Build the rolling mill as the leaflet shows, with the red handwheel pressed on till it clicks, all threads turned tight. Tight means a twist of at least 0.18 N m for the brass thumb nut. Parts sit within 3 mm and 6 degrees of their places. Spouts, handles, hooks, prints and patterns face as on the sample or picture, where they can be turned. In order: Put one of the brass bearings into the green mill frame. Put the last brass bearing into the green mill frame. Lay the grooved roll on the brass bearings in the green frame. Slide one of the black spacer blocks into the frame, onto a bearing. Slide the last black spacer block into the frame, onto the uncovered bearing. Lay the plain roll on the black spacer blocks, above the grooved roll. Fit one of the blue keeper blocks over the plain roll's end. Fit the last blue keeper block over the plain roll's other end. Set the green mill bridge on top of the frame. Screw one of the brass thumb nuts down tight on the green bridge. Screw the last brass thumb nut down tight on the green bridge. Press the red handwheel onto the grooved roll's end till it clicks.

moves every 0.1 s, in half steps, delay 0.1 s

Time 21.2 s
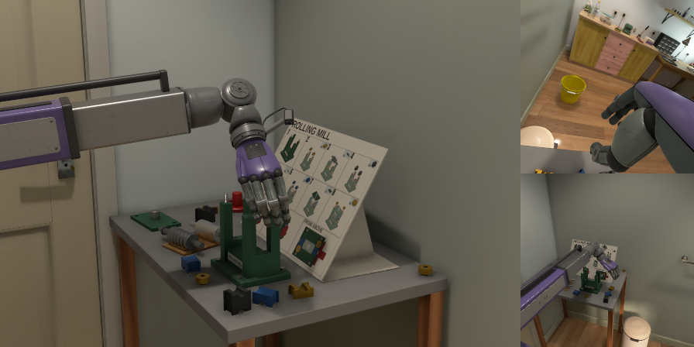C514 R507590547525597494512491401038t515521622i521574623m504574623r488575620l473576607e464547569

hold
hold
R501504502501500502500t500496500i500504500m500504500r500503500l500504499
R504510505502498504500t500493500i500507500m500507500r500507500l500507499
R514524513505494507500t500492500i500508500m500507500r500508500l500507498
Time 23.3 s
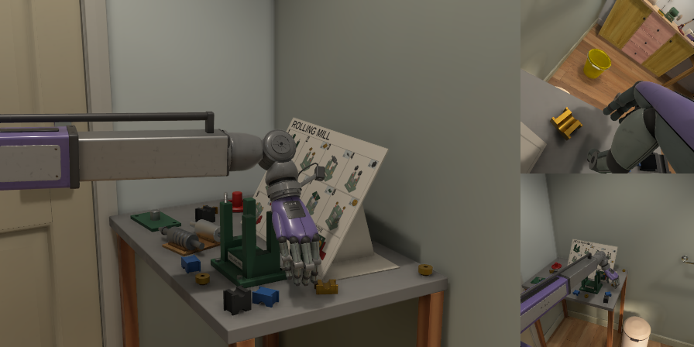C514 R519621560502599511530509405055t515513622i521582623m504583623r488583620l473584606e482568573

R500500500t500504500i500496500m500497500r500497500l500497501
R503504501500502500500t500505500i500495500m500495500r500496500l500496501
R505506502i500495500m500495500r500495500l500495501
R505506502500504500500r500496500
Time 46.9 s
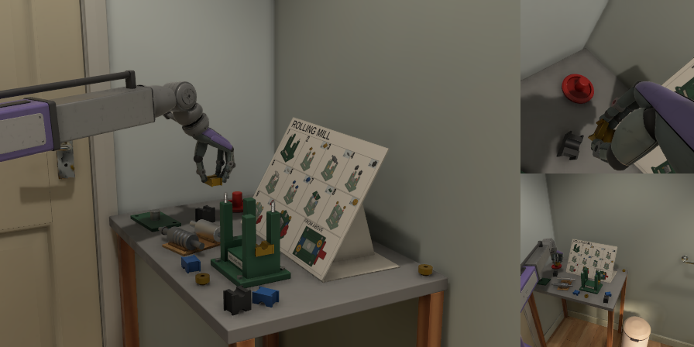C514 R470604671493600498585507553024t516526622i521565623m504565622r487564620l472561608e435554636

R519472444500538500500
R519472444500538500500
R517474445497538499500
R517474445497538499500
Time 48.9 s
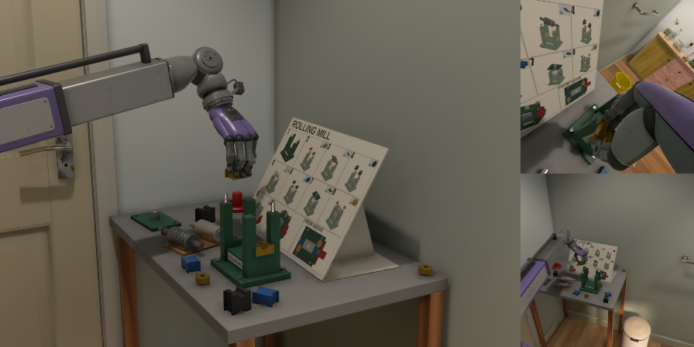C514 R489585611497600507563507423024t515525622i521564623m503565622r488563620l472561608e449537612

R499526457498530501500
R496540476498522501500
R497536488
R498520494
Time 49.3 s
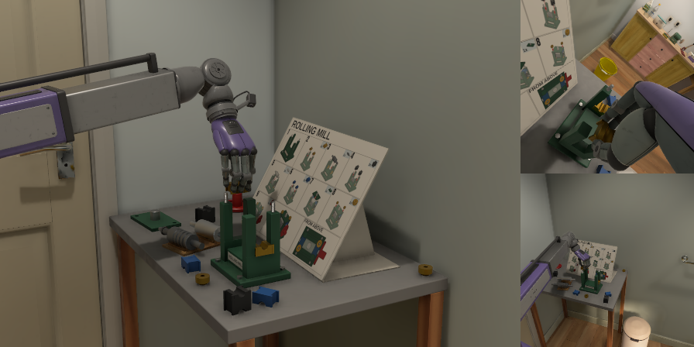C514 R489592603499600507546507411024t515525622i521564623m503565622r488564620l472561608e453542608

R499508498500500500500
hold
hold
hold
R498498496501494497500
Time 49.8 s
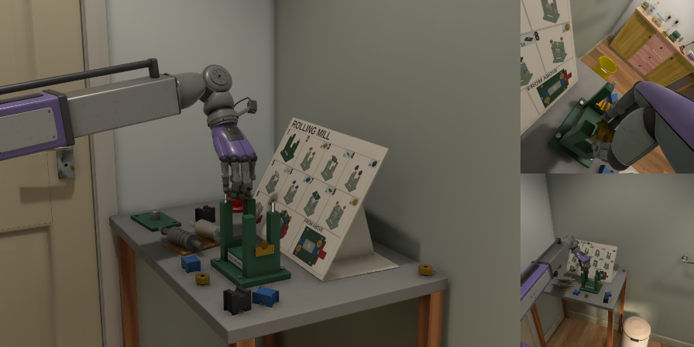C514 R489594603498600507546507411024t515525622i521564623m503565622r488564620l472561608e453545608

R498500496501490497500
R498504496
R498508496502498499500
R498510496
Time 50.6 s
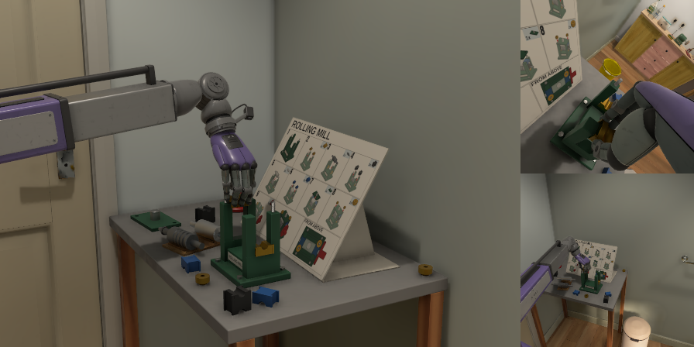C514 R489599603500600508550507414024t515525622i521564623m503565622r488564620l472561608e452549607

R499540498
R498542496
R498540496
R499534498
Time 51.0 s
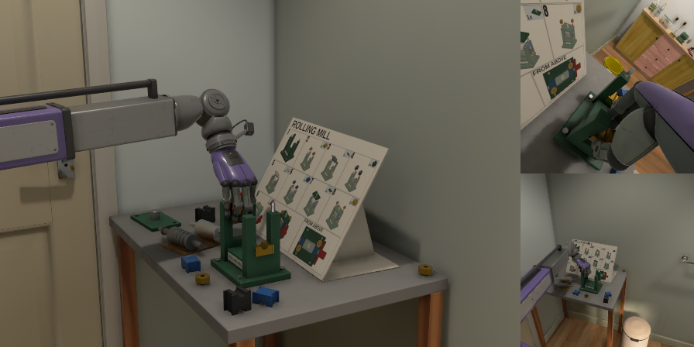C514 R490608603500600508550507414024t515525622i521564623m503565622r488564620l472561608e452556607

R499524498
R499516498
R498510496
hold
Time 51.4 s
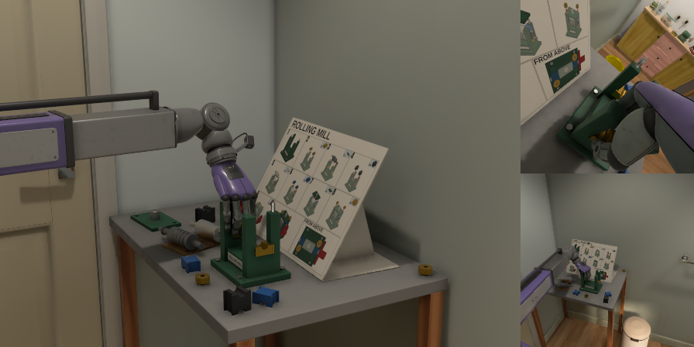C514 R490614603500600508550507414024t515525622i521564623m503565622r488564620l472561608e452562607

R499500498
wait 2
R499496498t499514496i500492498m500498499r500496499
R499494498t499505499i500497500m500499500r500499500
Rt500499500i500499500m500501500r500501500
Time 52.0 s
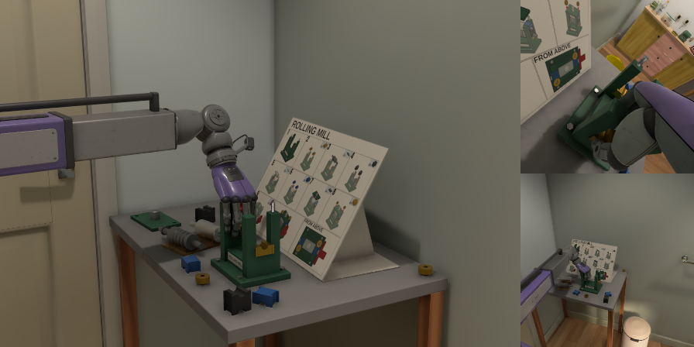C514 R490615603499600508550507414024t515525622i521565623m503565622r488564620l472561608e452562607

Ri500501500l500501500
Rt500500499m500501500r500501500l500502500
R499494498t500500499i500501500m500501500r500501500l500502500
R499478498t500497500i500503500m500503500r500503500l500504500
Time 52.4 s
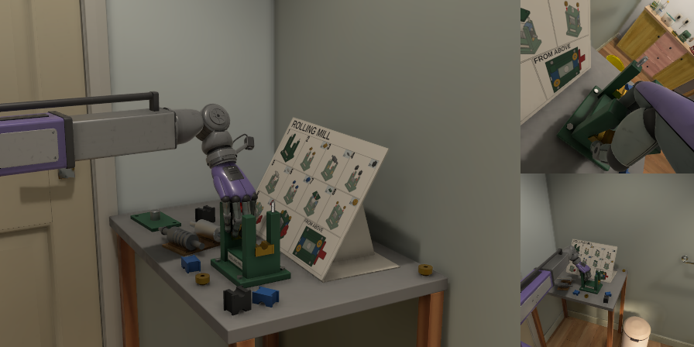C514 R490614603499600508550507414028t515523622i521566623m503566623r488565620l472562608e452562607

R498460496t500494500i500508499m500507500r500508499l500508500
R498438496t500492500i500511499m500510500r500510499l499515499
R499422498t500491500i500512499m501511500r500511500l500515499
R499428498t500495500i500508500m501508500r500509500l500511499
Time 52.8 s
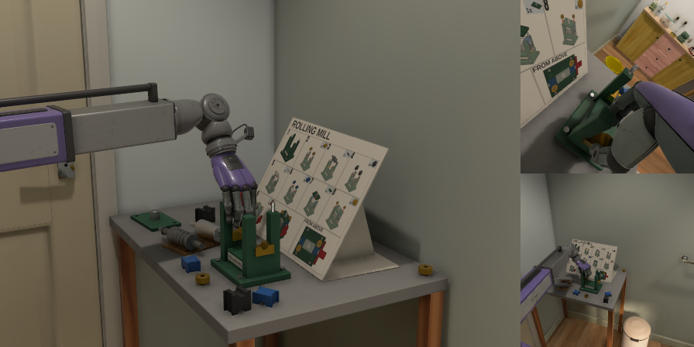C514 R490607603500600508550507414040t515518622i521574623m503573623r488573620l472572608e452556606

R497448497t500498500r500506500
R498472496
R499490498l500501500
hold
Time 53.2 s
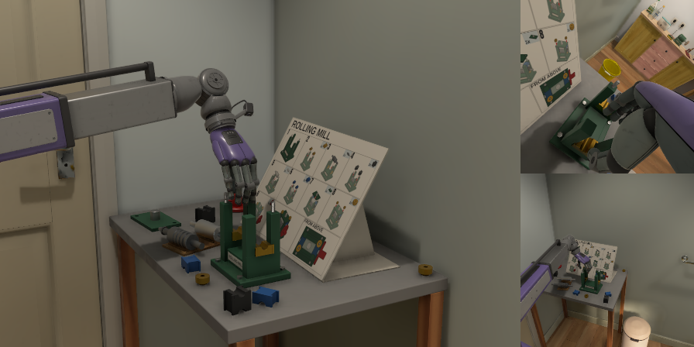C514 R489596603500600508550507414053t515513622i521582623m504581623r487582620l472583606e452546607

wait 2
Rt500498501i500503500m500502501r500499500
Rt500491501i501510499m500508501r500490499l501495501
Rt500483501i502517498m501516501r501471488l504476499
Rt500481500i503517497m502519500r502459472l507458484
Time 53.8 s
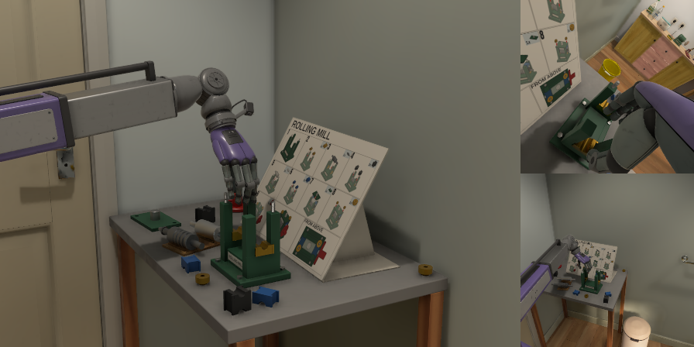C514 R489596603500600508550507414060t515510623i521586623m504584623r487579619l472582606e452546607

Rt500486499i502512497m502515499r503465467l507461470
Rl504477471
Rl503491480
hold
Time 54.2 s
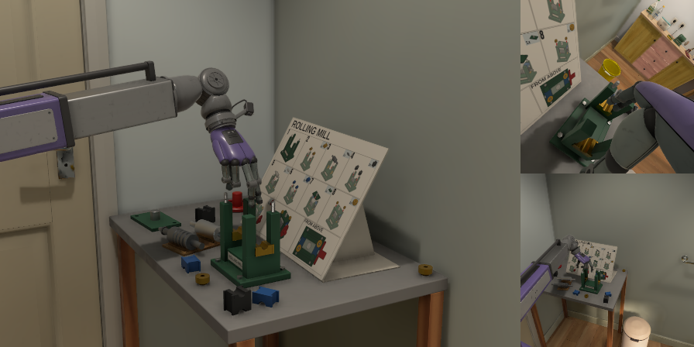C514 R489596603500600508550507414093t515491622i524603619m506604623r490535587l479536581e452546607

R499496498t500501500i500498501m500499500r501497493l502498495
R497490499t500505500i500495502m500495500
R493482499t500509500i500493502m500492500
R483466501t500510500i500491502m500490500
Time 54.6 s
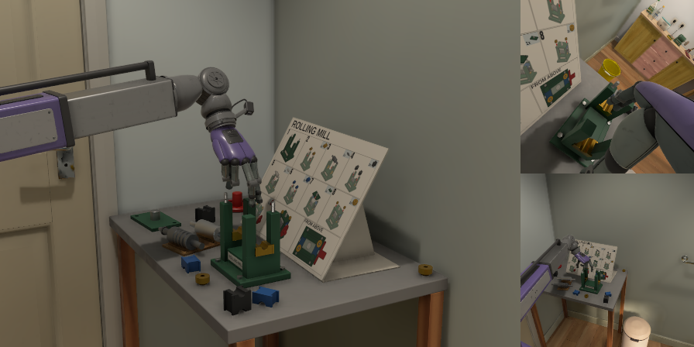C514 R489595603499600508550507414093t515492622i524601620m506603623r491532580l482532571e452545607

R472454506500504500500t500511500i500490502m500489500r500500499
R462458508505516502500m500490500
R460470508509528505500t500504500i500494501m500495500
R457484507512534508500t500502500m500497500
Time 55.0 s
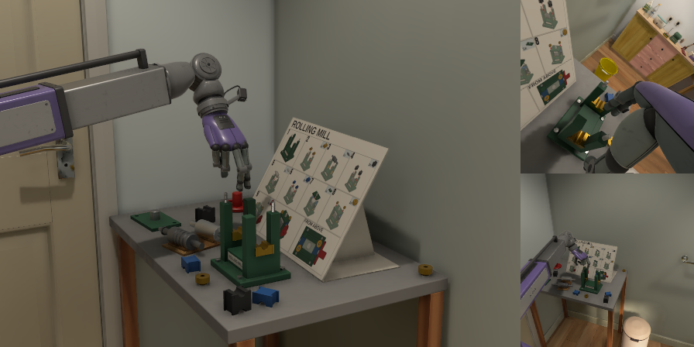C514 R484587604500600509545508411070t515505622i524590622m506590623r492531579l482532571e448539608

R456496508512536508500
R454504509512536508500t500502500
R456510510512534508500t500503500i500497501m500497500r500500499l500500499
R458516509512534508500t500499500i500499500m501500500l500501500
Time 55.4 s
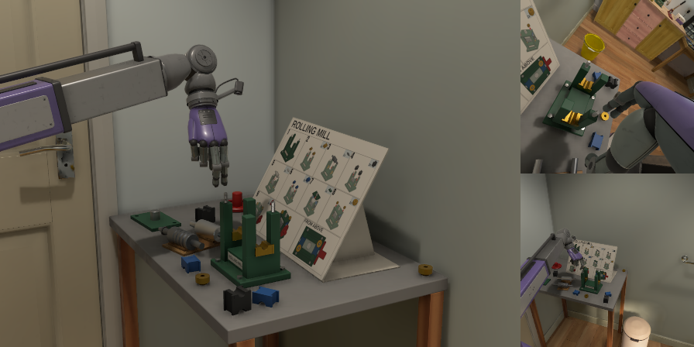C514 R475586607499598518521518404065t515507622i524587623m506587623r492531579l482532571e446536609

R459520507512536508500t500501500m500501500
R461524506512536508500m500501500
R464526507512534508500t500501500i500501500
R464530507513534510500
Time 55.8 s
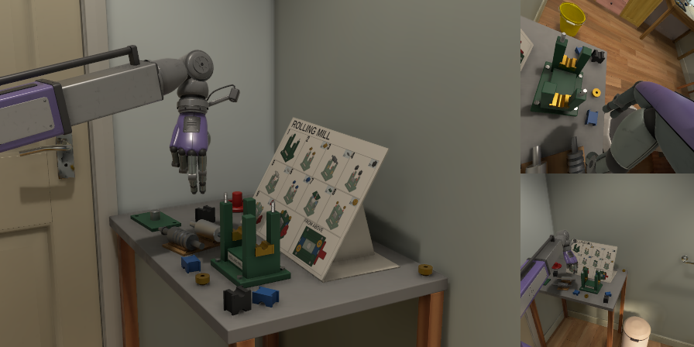C514 R466590610500596527495527404062t515509622i524586623m506587623r492531578l482533570e444538608

R466530506512534508500
R468532507512534508500
R471534508512534508500
R473536509512534508500
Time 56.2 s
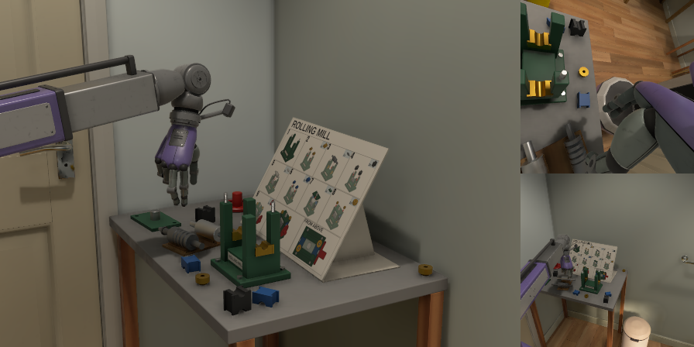C514 R459597612503594535469534411062t515509622i524587623m506587623r492531578l482533570e443543606

R475536508512534508500
R478538509512536508500
R483540512512534508500
R490538513511530506500
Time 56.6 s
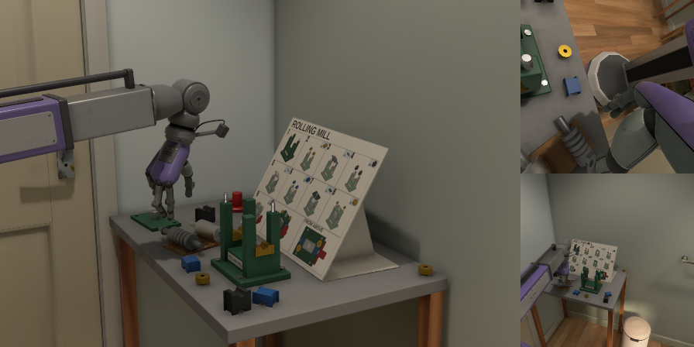C514 R454606615508591541445539426063t515509622i524587623m506587623r492531578l482533570e442551602

R497536512509524505500
R500526511505514502500
R501518508
hold
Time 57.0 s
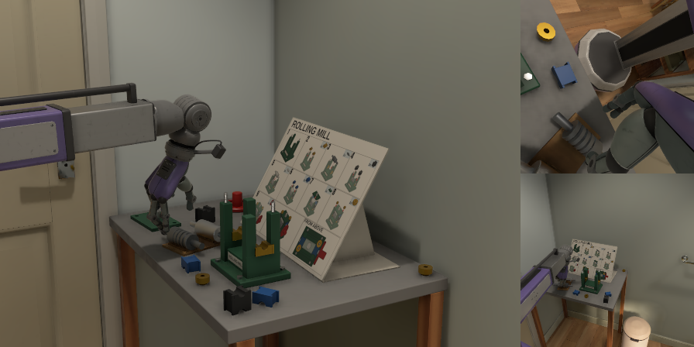C514 R453613618512588545432540439063t515509622i524587623m506587623r492531578l482533570e442557601

hold
hold
hold
R503520507t500502500i500502500m500498500
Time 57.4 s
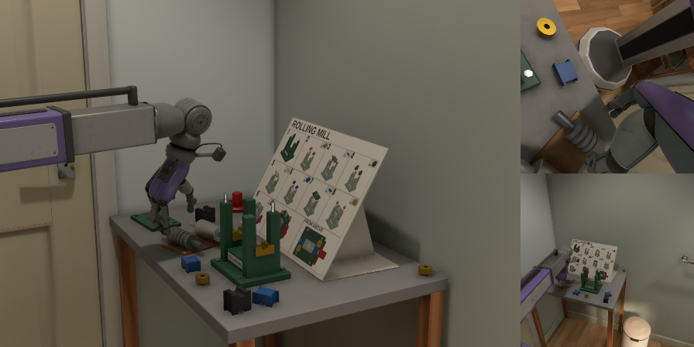C514 R453614619512588545432541439063t515509622i524587623m506587623r492531578l482533570e442558601

R506540519t500505500i500499500m500495500
R506548524501500502500m500495500
R505544522i500497500m500495500
R504534515i500497500m500495500
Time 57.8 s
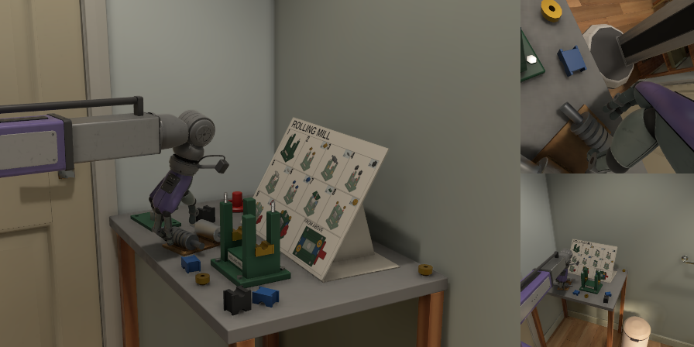C514 R455623623512588545432540439056t515513622i524586623m506582623r492531578l482533570e444564604

R502522510i500497500m500495500
R500508504t500501500i500497500m500494500
Rt500502500m500495500
R500500500t500503500i500497500m500494500
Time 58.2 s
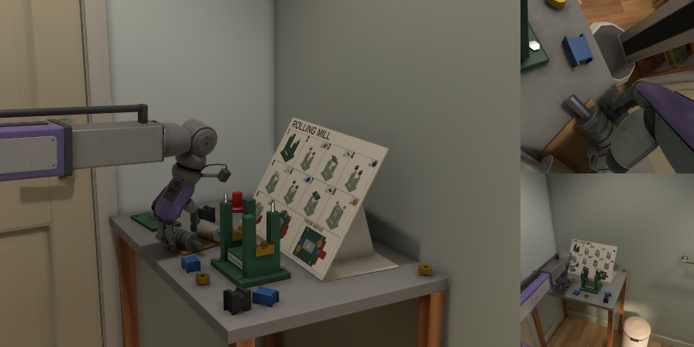C514 R455627625512588545432540439049t515515622i524583623m506575623r492531578l482533570e445569607

Rt499503500i500497500m500494500
R500500500502500499500t499503500m500499500
Rt500503500i500496500
Rt500503500
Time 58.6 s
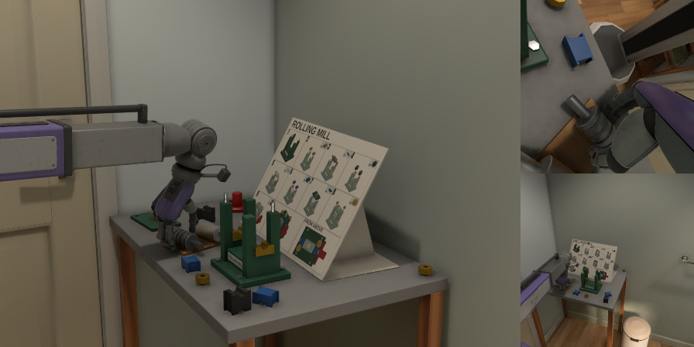C514 R455627625512588545432540439044t515518622i524582623m506572624r492531578l482533570e445569607

Rt500504500
Rt500505500
hold
Rt500505500
Rt500499500
hold
Rt500502499i499500500m500498499
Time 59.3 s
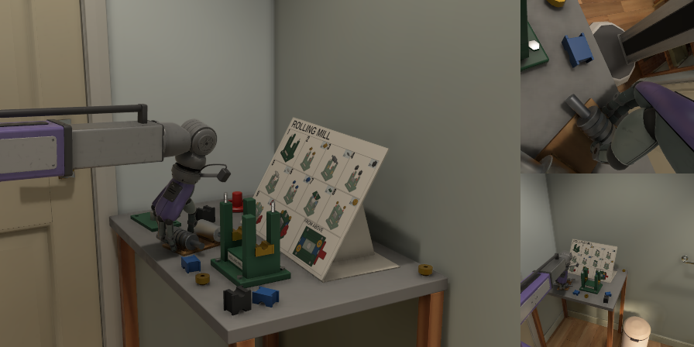C514 R455627625512588545432540439040t515523623i524582623m506573623r492531578l482533570e445569607

Rt501514496i499494500m500492498r500499498l501499499
Rt502526492i499488500m500487496r500499496l501499496
Rt503531488i499482499m499482494r500499496
Rm499481493r500499496l502499496
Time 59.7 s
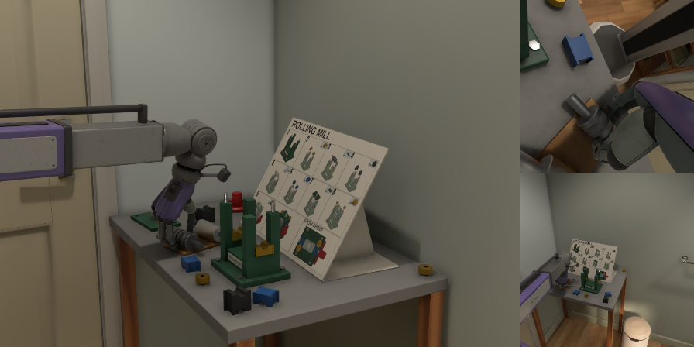C514 R455627625512588545432540439035t515526622i523579623m507573623r492531576l482532567e445569607

Rr500499496l502500496
Rr500499496l501500496
Rr500499496l501499496
Rr500499496l500499496
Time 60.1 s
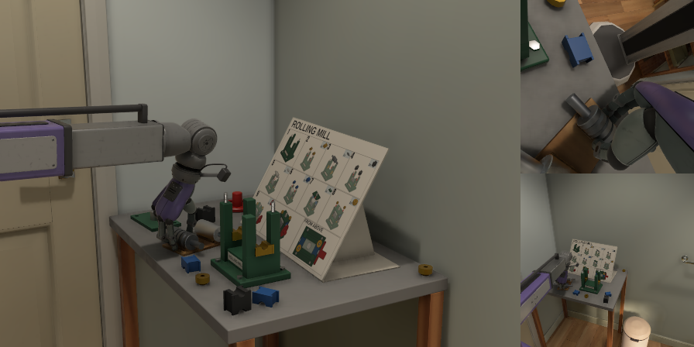C514 R455627625512588545432540439034t515526622i523579623m507572623r492529571l483531562e445569607

R499500498r500499496
R499492498r500499496l500500498
R499482498r500500496l500501498
R501466497500494500500
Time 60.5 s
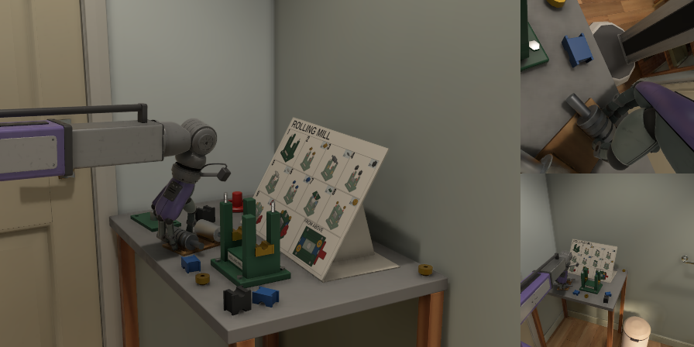C514 R455626625512588545432540439034t515527621i524579623m507573623r492528567l483530558e445568607

R500452496500486500500t503529488i499487497m498474490r500500497
R499452492497476499500
R496456486496468500500
R496462485496462500500
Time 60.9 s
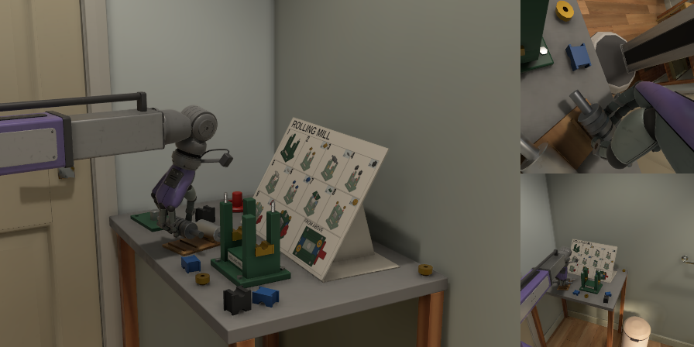C514 R455619625506589545440539430031t517528622i523575622m504572624r492528565l483531557e445562608

R497468482493462499500
R498470481491462499500t499530488i500488499m501476491r500501498
R501470482491462499500
R501470482491462499500
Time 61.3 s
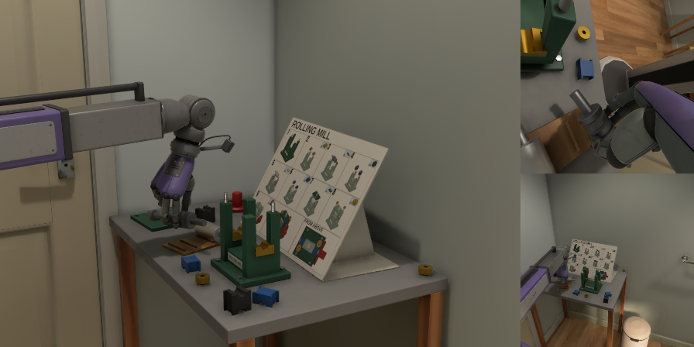C514 R454613621494591540463535414031t517528622i523575623m506573624r492529564l483531557e444557610

R500472480488464498500
R502472480488464497500
R505472481488462497500
R507472480488462497500
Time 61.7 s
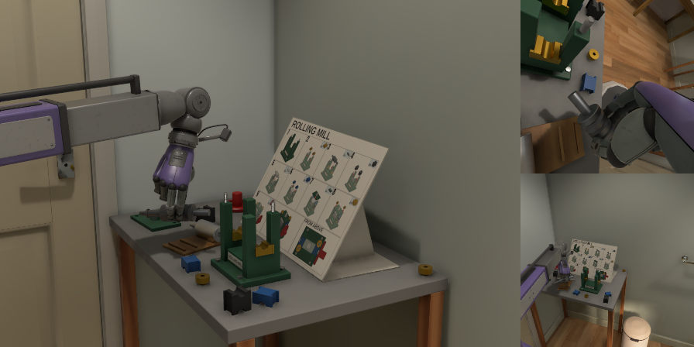C514 R454608617485594530489528405031t517528622i524575623m506573624r492529564l483531556e442554613

R507472482488464497500t499530487i499489498
R505474482489464496500
R507474482489464494500
R509474481487464495500
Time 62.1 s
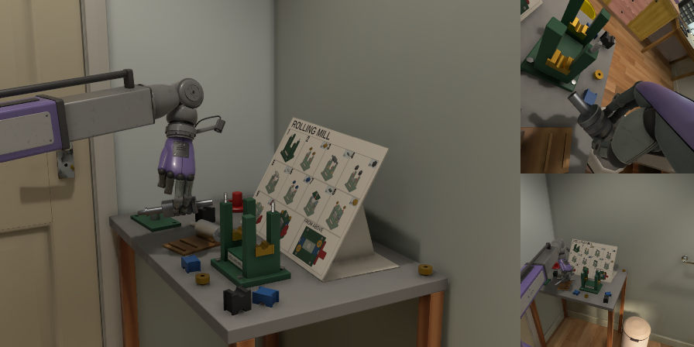C514 R456604613481597517516520403031t515528622i523574623m506573624r492529564l483531556e439551615

R509472481487464495500
R510472483486464493500
R510474483488464492500
R510476483488464492500
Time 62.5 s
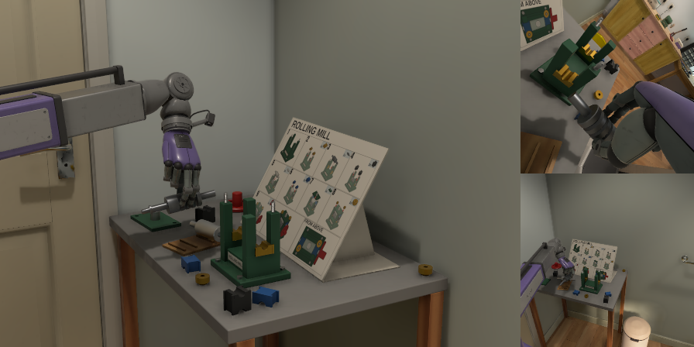C514 R458599609483598502542509410031t515528622i523574623m506573624r492529564l483531556e434549615

R510476483488466492500
R511474484488466492500
R511476484488466492500
R506482489493478494500
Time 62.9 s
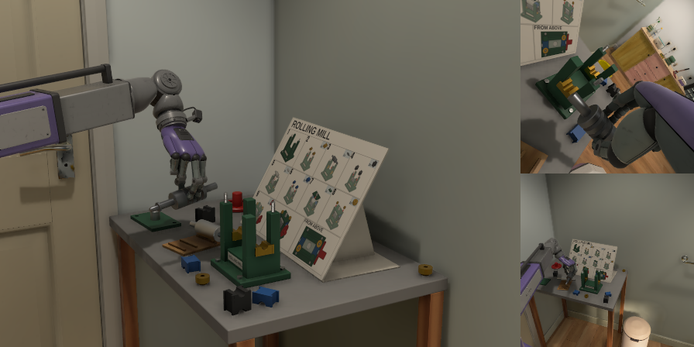C514 R461595606489599489564499423031t515528622i523574623m506573624r492529564l483531556e428548613

R502490495498492496500
hold
hold
R502486490496486495500
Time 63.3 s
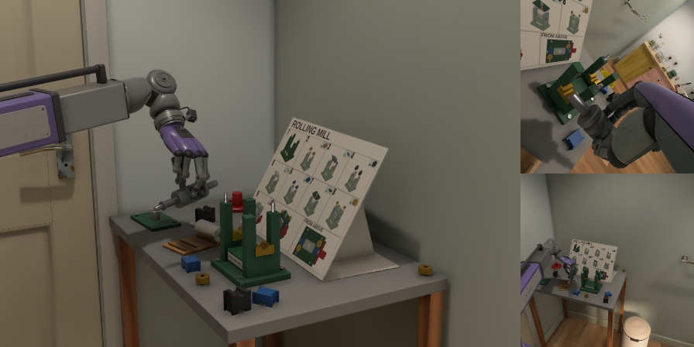C514 R462594605492599487569496428031t515527622i523574623m506573624r492529564l483531556e426548612

R509478485490472491500
R512476482489464490500
R514478483489464490500i500491499m499475489
R514478483491464489500
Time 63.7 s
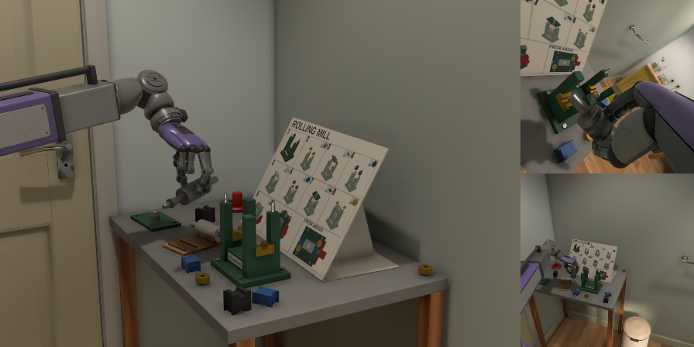C514 R464592602501598479582488444031t515527622i523574623m506572624r492529564l483531556e422548609

R515478485491464489500
R514478483491462489500
R516480482492462486500
R516480482494464485500
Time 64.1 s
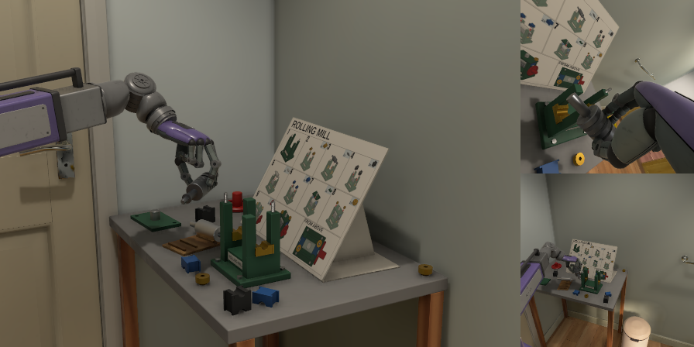C514 R469588599515596475592478469031t515527622i524574623m507572624r492529564l483531556e416548601

R518482481494464487500
R519482483496464486500
R519484483496464486500
R519486483497462488500
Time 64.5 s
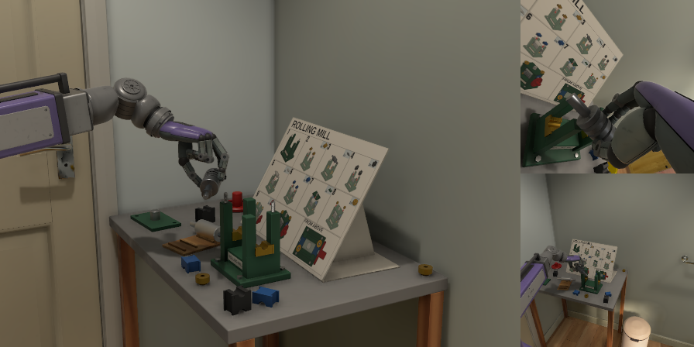C514 R474586596530592477595468495031t515527623i524573623m507572624r492529564l483531556e412550591

R522488484499462487500
R528488488499464487500
R535490491500462489500
R538492492501462491500
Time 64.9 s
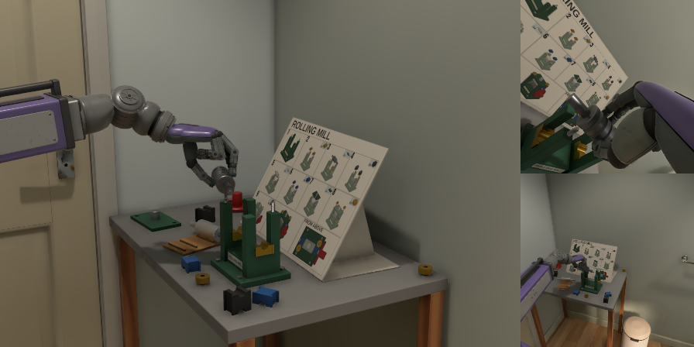C514 R480584594543589485589461522031t515527623i524573623m507572624r492529564l483531556e412552580

R536496487501464493500
R535506480502474495500
R535518476503488497500
R528536484501496497500
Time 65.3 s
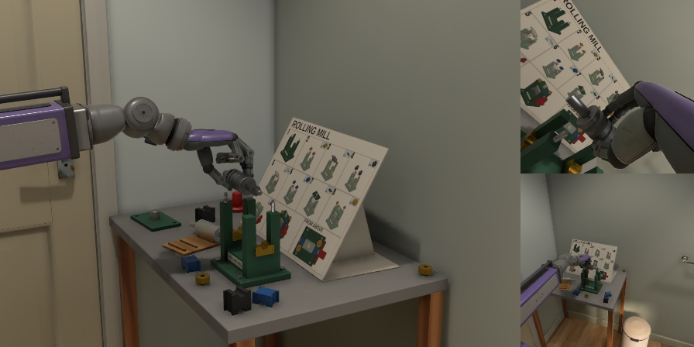C514 R488586592549587495581457541031t515526623i524573623m507572624r492529564l483531556e419554569

R518544492
R507536497
R499518498t501532486i499493499
R495504498
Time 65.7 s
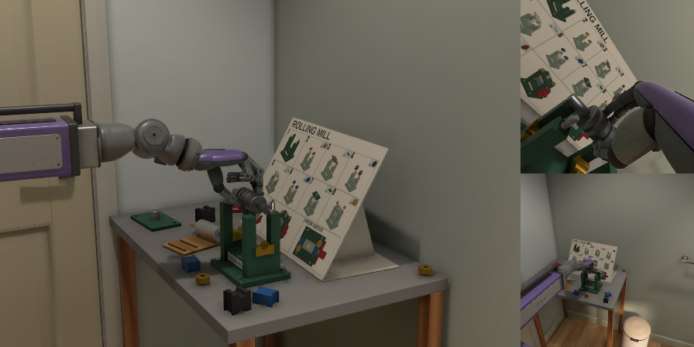C514 R492595591550587496580456541031t515526623i524573623m507572624r492529564l483531556e423562567

hold
hold
hold
R497516499
R496540500497500499500
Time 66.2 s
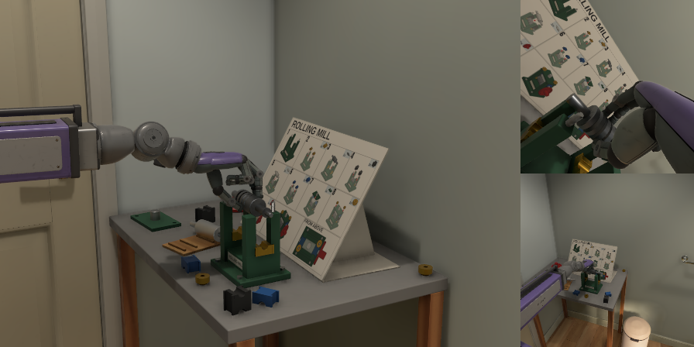C514 R492596591550587496580456541031t515526623i524573623m507572624r492529564l483531556e423563567

R496550500
R497544499499500498500
R497524497
R497506497
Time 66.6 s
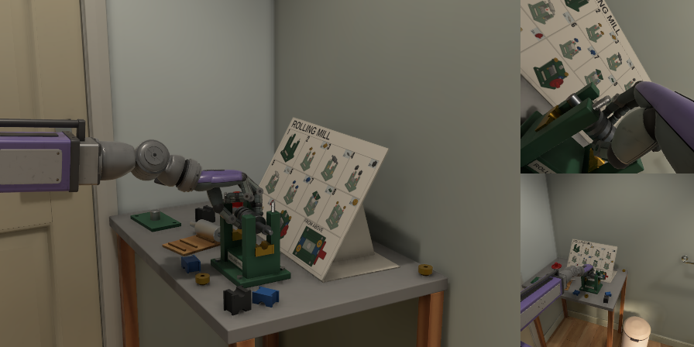C514 R492606591550586495580456542031t515526623i524573623m507572624r492529564l483531556e423571568

hold
hold
R497498499
R497504499
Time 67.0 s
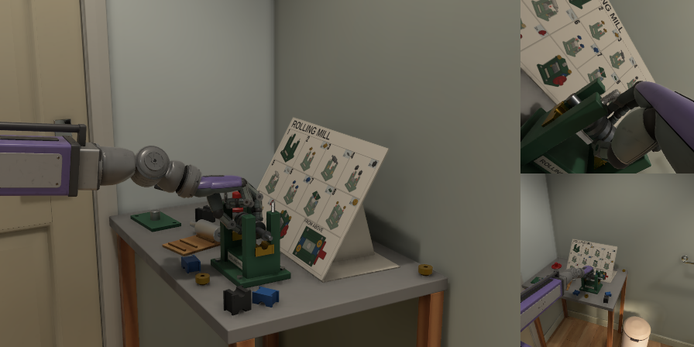C514 R492608591550586495580456542031t515526623i524573623m507572624r492529564l483531556e423572568

R497506499
R497508497
R497510497
R497512499
